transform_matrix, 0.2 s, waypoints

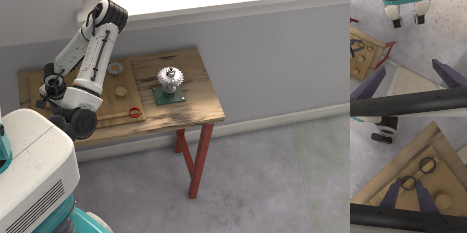R 293 -372 33, 0 0 -100, 100 4 0, 42. L 371 -37 394, 0 0 -100, 0 100 0, 128. Camera -546 210 1403, 32 -51 -80, -79 -61 7
right matrix: -0.042 0.999 -0.002 0.293 0.999 0.042 0.002 -0.372 0.002 -0.002 -1.000 0.033; gripper: 0.042
left matrix: -1.000 -0.001 0.001 0.371 -0.001 1.000 0.000 -0.037 -0.001 0.000 -1.000 0.394; gripper: 0.128

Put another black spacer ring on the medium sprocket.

right matrix: -0.042 0.999 -0.002 0.293 0.999 0.042 0.001 -0.372 0.001 -0.002 -1.000 0.037; gripper: 0.028
